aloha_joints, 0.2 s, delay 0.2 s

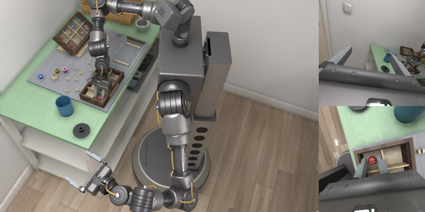R joints 90 16 -114 116 -49 -20 -66, 437 -28 51, 13 34 -93, 93 -36 0, 30. L joints -17 41 59 123 -64 17 -111, 419 472 285, 85 -52 -7, -52 -85 7, 110. Torso joints 753. Base. Camera 145 936 1401, -2 -56 -83, -100 -3 4
[-0.292, 0.724, 1.035, 2.145, -1.113, 0.302, -1.940, 1.00, 1.575, 0.282, -1.988, 2.029, -0.847, -0.342, -1.145, 0.27, 0.753, 0.000, 0.000, 0.000]

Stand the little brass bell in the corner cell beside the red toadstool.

[-0.289, 0.726, 1.031, 2.148, -1.112, 0.296, -1.937, 1.00, 1.684, 0.375, -1.936, 2.025, -0.897, -0.201, -1.138, 0.27, 0.752, 0.000, 0.000, 0.000]
